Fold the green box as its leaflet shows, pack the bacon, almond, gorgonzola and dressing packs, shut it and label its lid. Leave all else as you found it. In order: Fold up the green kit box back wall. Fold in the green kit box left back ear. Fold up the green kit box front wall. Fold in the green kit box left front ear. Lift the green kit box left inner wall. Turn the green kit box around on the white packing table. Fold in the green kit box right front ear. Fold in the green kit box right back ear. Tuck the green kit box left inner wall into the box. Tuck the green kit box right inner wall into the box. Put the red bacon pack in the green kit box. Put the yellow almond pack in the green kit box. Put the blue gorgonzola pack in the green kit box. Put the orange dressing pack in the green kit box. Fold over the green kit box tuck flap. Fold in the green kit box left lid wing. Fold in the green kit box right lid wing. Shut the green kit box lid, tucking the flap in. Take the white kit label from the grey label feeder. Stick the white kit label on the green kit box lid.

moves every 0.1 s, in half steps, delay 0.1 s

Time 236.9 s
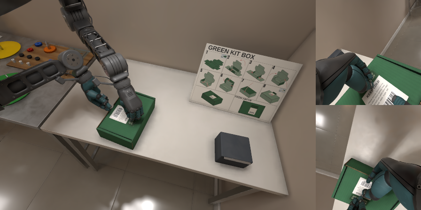C552 R456631351581536454471593522010t515530624i515564626m506544574r490541566e371582302 L478638343496600494430501572006t515464624i521443625m504444625r487442622e412582437

R402472446t500488500i500511500e430474425 L492514525
R406458428t500482500i500518500e428466411 L488514537m500492504
R426446416t500484500e437460406 L479516543
R444438407e449454401 L461518538m500497502
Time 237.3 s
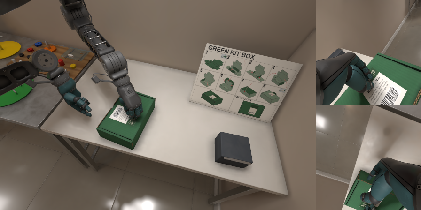C552 R438624339581536455471593522031t515516625i515579626m506544574r490541566e359577289 L477637346496600494430502572008t515464624i521442625m504438627r487442622e411581440

R462448423e466460420 L446518531
R479474461 L437520529m499504500
L438520516m500505500
L446520491m500506499
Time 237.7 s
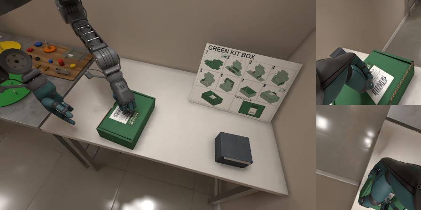C552 R432616326581536455471593522040t515509624i515584626m506544574r490541566e351570273 L469637351497600494430502571010t515464624i521442625m503435628r487442622e404578446

L467518468m501506499
R499500497 L491514455m501503500
L521512459
L544510466t502499500
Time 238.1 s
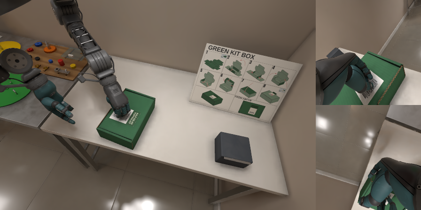C552 R432616326581536454471593522040t515509624i515584626m506544574r490541566e351570273 L465638346495600495430500571006t513466625i521443625m504447624r487442622e401579441

L558508473m500495502
L567506478t502495499
L557476493t501507499i500487500m499483502r500489500
L538426519t500524499i500474499m499468501r500482500
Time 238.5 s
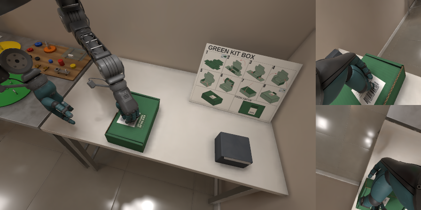C552 R432616326581536454471593522040t515509624i515584626m506544574r490541566e351570273 L476638340494600496430499571006t516465625i521443625m504445625r487442622e410583434

R499500502 L517396555t499526500i499478500m500476500r500476500
L511400590t499517500i500484500m500486499
L509430585m500495500r500490499
L504466547i500497500m500498500
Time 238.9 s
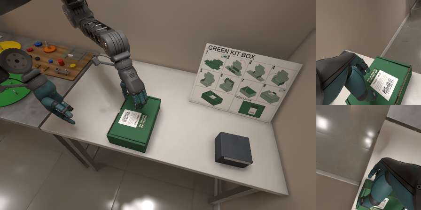C552 R432616326581536454471593522040t515509624i515584626m506544574r490541566e351570273 L481619353495600495430500571058t515490625i521417625m504417626r487417622e413581442

hold
L499502497
hold
hold
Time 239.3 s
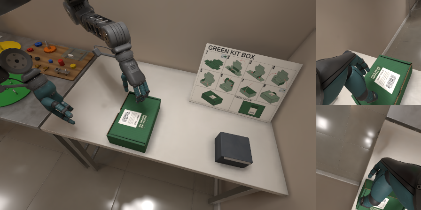C552 R432616326581536454471593522040t515509624i515584626m506544574r490541566e351570273 L481617356495600495430500571060t515491624i521415625m504416626r487415621e413579447

hold
R501502498 L498502499
hold
hold
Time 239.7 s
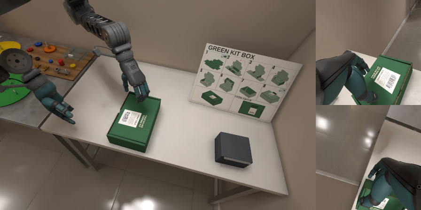C552 R432616326581536454471593522040t515509624i515584626m506544574r490541566e351570273 L481617356495600495430500571060t515491624i521415625m504416626r487415621e413579447

L500502500
hold
L499506497
L499528475499496497500
L498554450498490495500
L497568434499488493500
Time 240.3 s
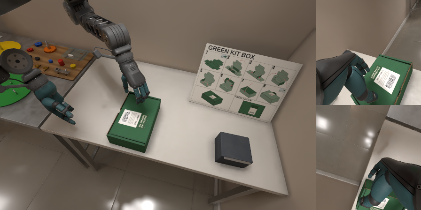C552 R432616326581536454471593522040t515509624i515584626m506544574r490541566e351570273 L481619354495600495429500571060t515491624i521415625m504416626r487415621e412580446

L498568436499488493500
L499560453499492493500e498510459
L498552468498494495500e513506484
L499542484e515502496
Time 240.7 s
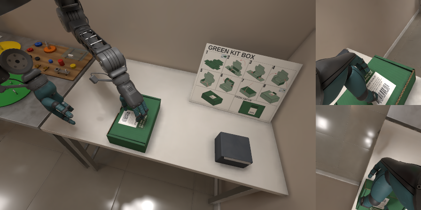C552 R432616326581536454471593522040t515509624i515584626m506544574r490541566e351570273 L480633342500600494424504565060t515491624i521415625m504416626r487415621e409583434

L501534494
L501520498
L496516503
Lt501497500
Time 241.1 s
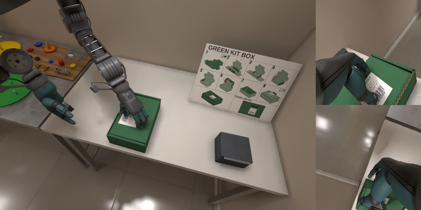C552 R432616326581536454471593522040t515509624i515584626m506544574r490541566e351570273 L481638339501600494423505564063t514493624i521415625m504416625r487415621e411583433

Lt501496500m500499500
Lt501496500
Lt501495501
L496510503
L496484503t501495501
L498452504t501495500
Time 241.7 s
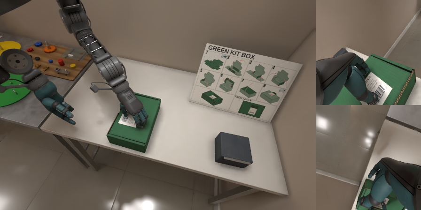C552 R432616326581536454471593522040t515509624i515584626m506544574r490541566e351570273 L481638339501600495423504564061t515492625i521415625m504415625r487415621e411583433

L507422513t501499500
L517410529t500502500
L521408546
L522416554
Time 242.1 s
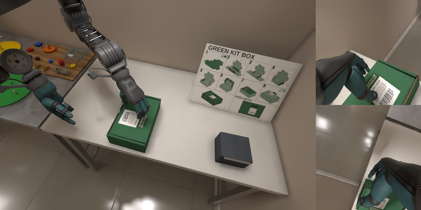C552 R432616326581536454471593522040t515509624i515584626m506544574r490541566e351570273 L482622343502600494423505564059t515489625i521415625m504415625r487415621e412583436

R500500500 L515446537
L506480514
hold
hold
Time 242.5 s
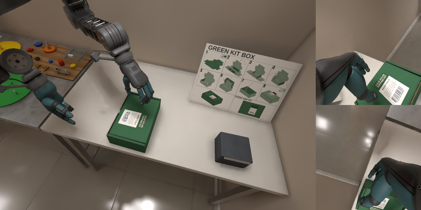C552 R432616326581536454471593522040t515509624i515584626m506544574r490541566e351570273 L485613349502600494423505564060t515490625i521415625m504415625r487415621e414581441

hold
hold
hold
hold
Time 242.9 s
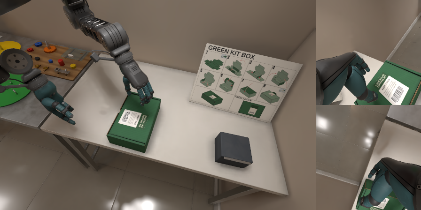C552 R432616326581536454471593522040t515509624i515584626m506544574r490541566e351570273 L485613349502600494423505564060t515490625i521415625m504415625r487415621e414581441

hold
hold
hold
hold
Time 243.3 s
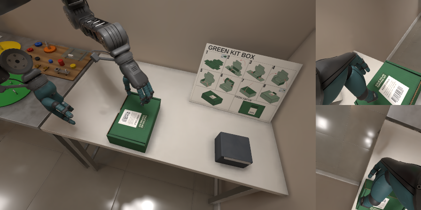C552 R432616326581536454471593522040t515509624i515584626m506544574r490541566e351570273 L485613349502600494423505564060t515490625i521415625m504415625r487415621e414581441

hold
hold
hold
hold
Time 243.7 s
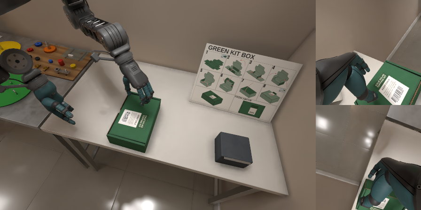C552 R432616326581536454471593522040t515509624i515584626m506544574r490541566e351570273 L485613349502600494423505564060t515490625i521415625m504415625r487415621e414581441

done
